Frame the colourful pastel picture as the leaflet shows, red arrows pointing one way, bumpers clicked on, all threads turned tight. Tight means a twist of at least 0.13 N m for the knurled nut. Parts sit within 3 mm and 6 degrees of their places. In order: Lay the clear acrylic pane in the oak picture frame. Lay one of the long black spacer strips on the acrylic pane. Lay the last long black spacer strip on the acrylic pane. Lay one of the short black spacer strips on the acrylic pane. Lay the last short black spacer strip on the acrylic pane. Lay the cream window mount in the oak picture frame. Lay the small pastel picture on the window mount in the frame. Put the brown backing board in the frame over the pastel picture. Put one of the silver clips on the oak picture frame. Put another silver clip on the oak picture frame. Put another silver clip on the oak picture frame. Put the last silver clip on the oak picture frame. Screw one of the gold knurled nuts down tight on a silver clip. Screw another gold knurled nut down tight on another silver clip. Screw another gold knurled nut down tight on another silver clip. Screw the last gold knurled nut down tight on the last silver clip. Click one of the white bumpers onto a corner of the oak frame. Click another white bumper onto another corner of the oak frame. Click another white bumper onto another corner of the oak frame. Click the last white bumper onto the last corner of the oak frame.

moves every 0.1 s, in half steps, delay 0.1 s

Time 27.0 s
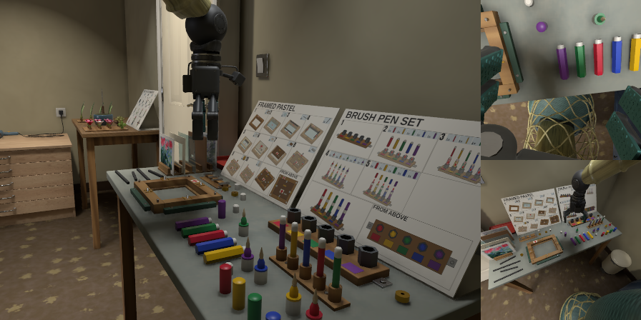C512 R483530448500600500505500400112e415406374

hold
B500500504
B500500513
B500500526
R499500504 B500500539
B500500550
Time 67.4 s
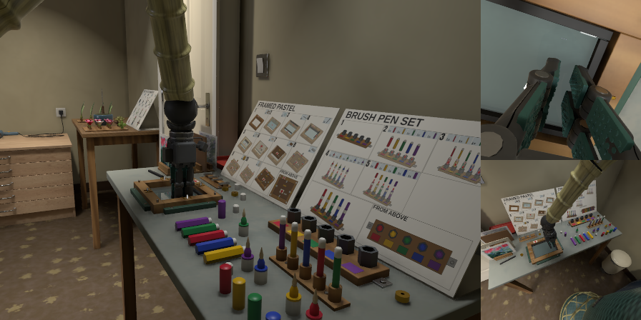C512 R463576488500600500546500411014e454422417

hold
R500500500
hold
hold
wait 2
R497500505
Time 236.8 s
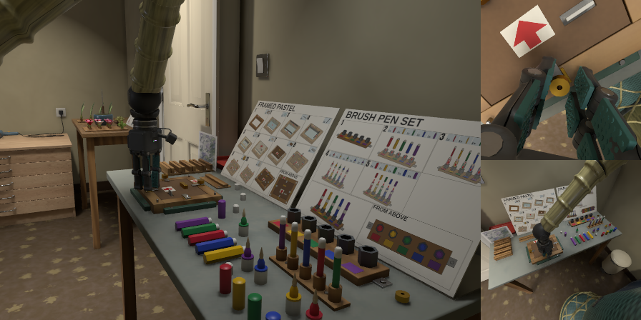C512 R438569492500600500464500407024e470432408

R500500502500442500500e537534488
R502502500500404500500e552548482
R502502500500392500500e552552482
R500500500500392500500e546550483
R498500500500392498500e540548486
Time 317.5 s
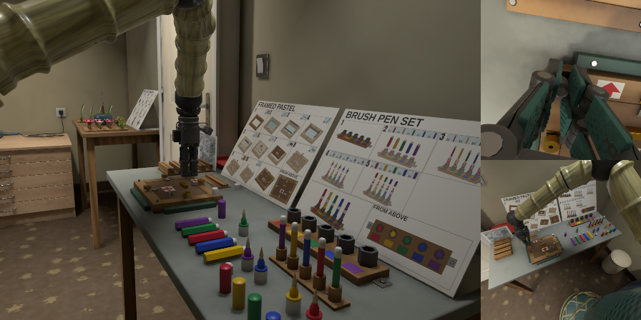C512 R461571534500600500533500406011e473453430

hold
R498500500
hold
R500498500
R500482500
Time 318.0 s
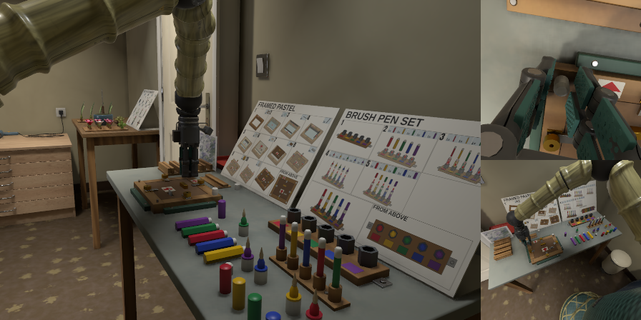C512 R461571534500600500533500406024e473453430

R506466497
R535460488500496500500e514490472
R572466481500492500516e532502457
R603484474500490500500e543518453
R617502469500488500500e545528454
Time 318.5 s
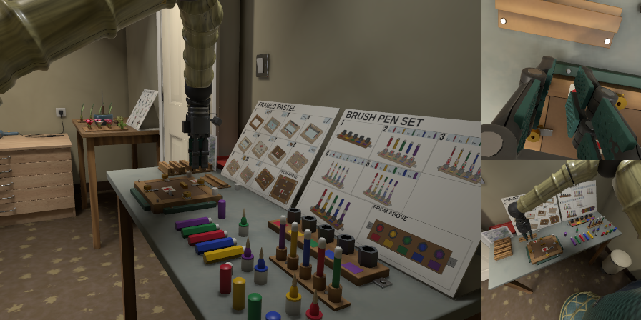C512 R476563530500600500538500407024e479453421

R615508470500488500500e544532459
R609508471500490498500e539530464
R581508477500492498500
R548504486
R521502493500498498500
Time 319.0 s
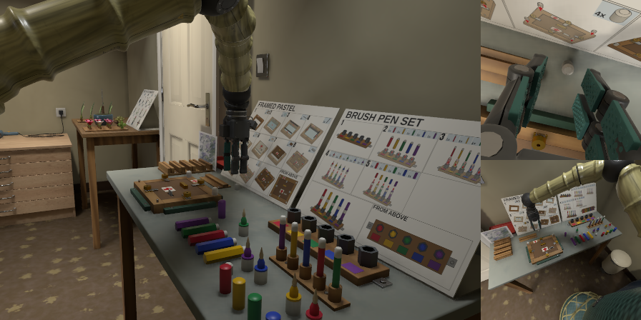C512 R501565523500600500546500411040e488459413

R506500497
hold
R500498500500500500500
R498502500500500500485
R496512503
R494526501
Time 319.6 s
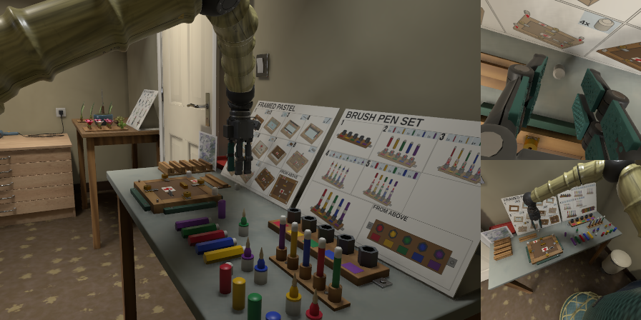C512 R501565522500600500546500411032e488460413

R494542499
R496550499e507526509
R498544500e509526507
R500534500
R498516500
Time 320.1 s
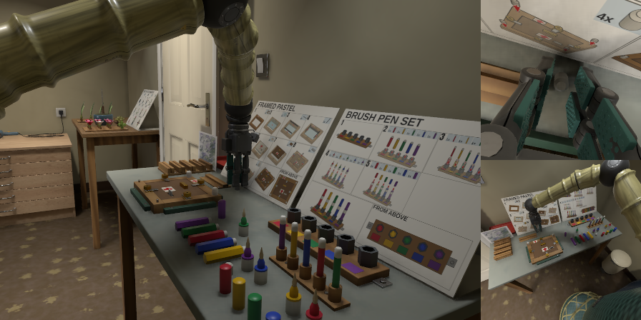C512 R501577522500600500546500411025e489465415

hold
hold
R502498500500500500475
hold
hold
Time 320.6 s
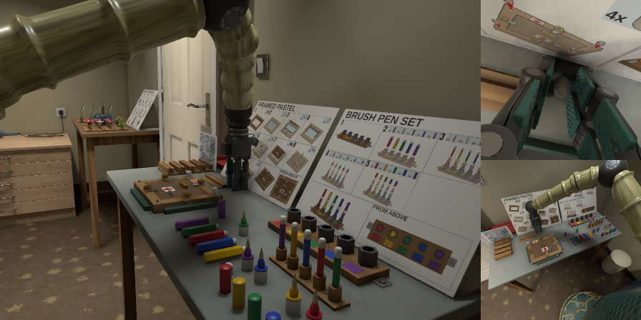C512 R501578522500600500546500411020e489465415

R498500500
hold
hold
R500484500
R498464498
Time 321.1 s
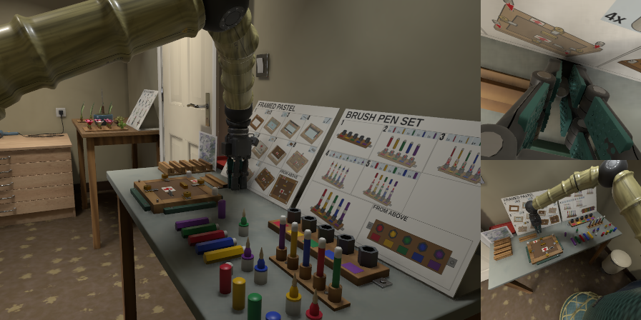C512 R501577522500600500546500411011e489465415

R489434498e491468483
R473418498e487458482
R435444496e480454491
R398482494e474458504
R381502490e471462511
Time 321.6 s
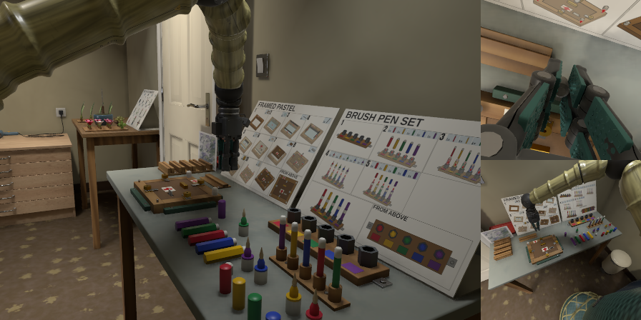C512 R487563521501600500546500411011e484453412

R381504488e470464513
R381504488e468468517
R379504489e465470522
R377504489e462470526
R379502493e458472531
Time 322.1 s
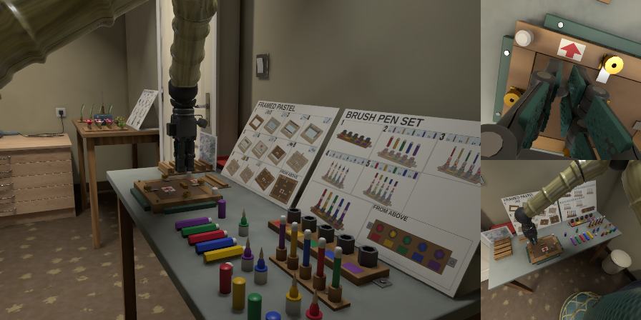C512 R453564519501600500546500411011e474443418

R385504492e459474533
R396504492e460478531
R422502494e471486523
R453502495
R480500499
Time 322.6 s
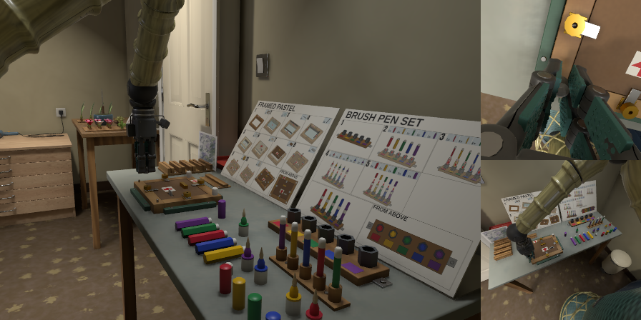C512 R429564517501600500546500411011e465438425

hold
R500500500
hold
R498500498
R493506495
R489512494
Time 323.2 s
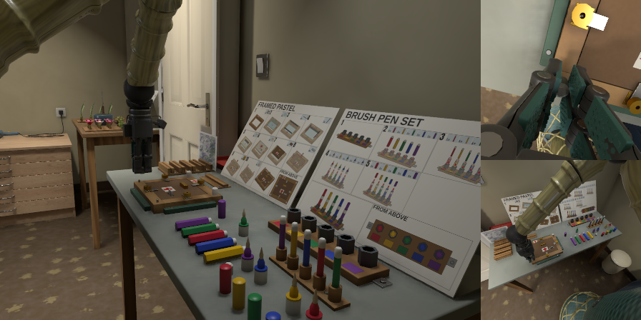C512 R428565517500600500546500411011e464437426

R489518494
R491520495
R496518499
R500514500
R500514500
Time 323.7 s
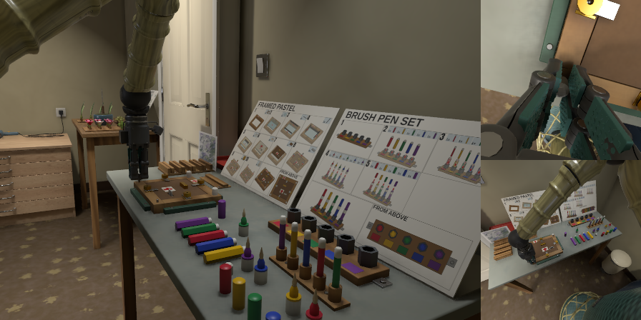C512 R426569516500600500546500411011e463438428

R500518500e505512507
R500518500e507514507
R500518500
R500520500
R500518500
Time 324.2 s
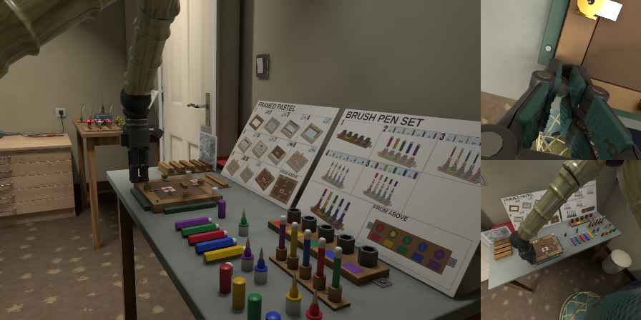C512 R426571516500600500546500411011e464440429

R500510500
R500500500
R500496500
R500494500
hold
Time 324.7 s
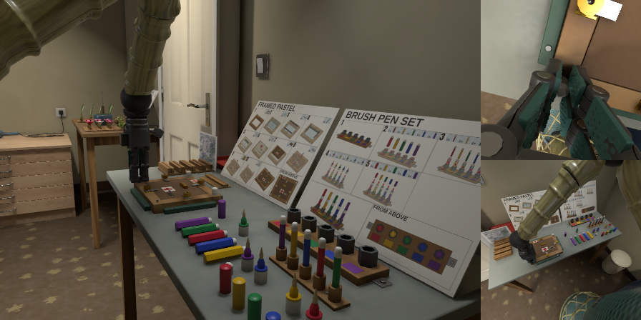C512 R426571516500600500546500411011e464439428

hold
R500494500
hold
R498496500
hold
hold
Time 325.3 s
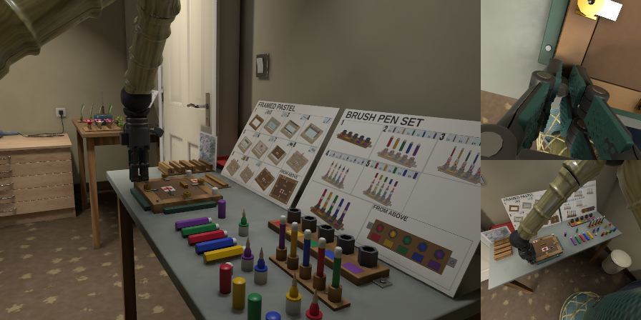C512 R426571516500600500546500411011e464439428

R500498500
R500500500500500500513
hold
hold
R498500500
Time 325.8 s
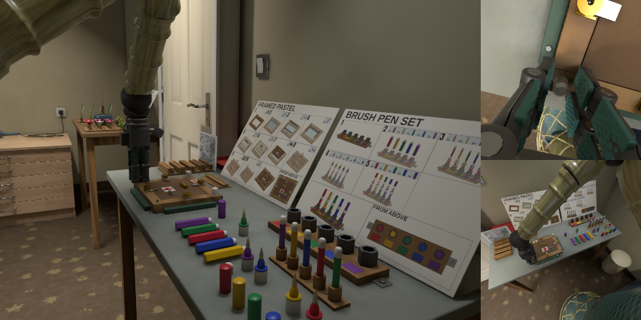C512 R426571516500600500546500411024e464439428

R498498500
R500486500
R503470495e505488481
R514456475e514480457
R531454451500500500512e520472434
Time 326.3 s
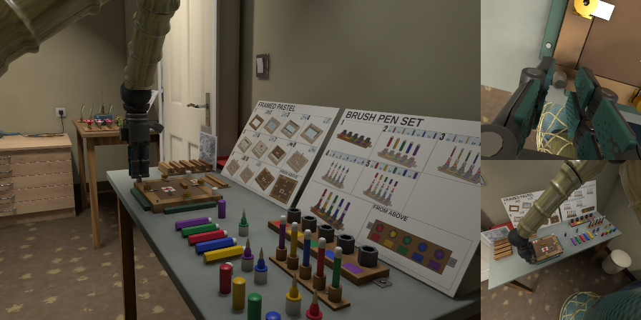C512 R427565514500600500546500411024e465436424

R544470422e531474416
R556488404e538480407
R561498397e539486403
R561500397e537490399
R559500398e532494398
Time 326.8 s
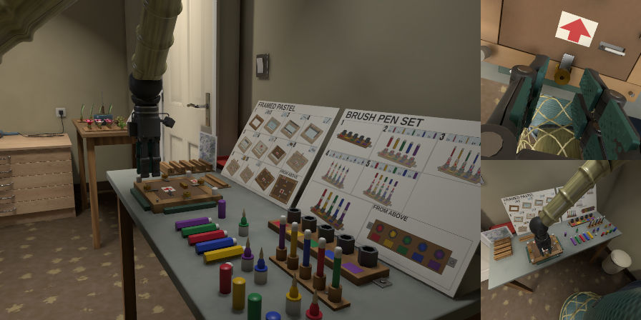C512 R442561488500600501546501411036e474431397

R561498397e530496392
R561500397e527500388
R560500395e524504385
R561500397e520508383
R561498397e516514380
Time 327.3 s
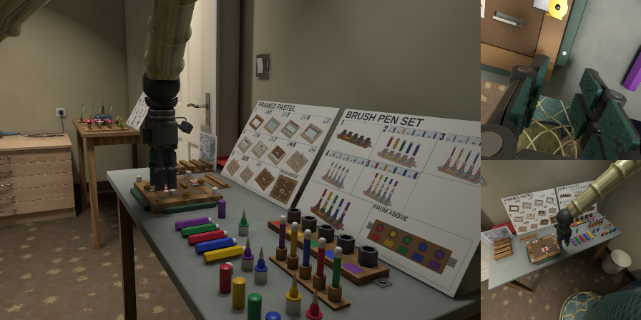C512 R458560459499600501546501411036e481431365

R561498397e511520375
R561500397e504524374
R563500397e498528373
R561498397e494534371
R561498397e488540370
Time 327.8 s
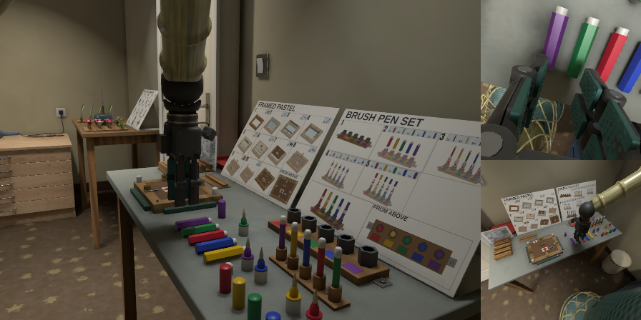C512 R475560430499600501546501411036e482440327

R561500397e482548373
R563500397e476556374
R561498399e471560379
R558498404e468564388
R553500411e467560404
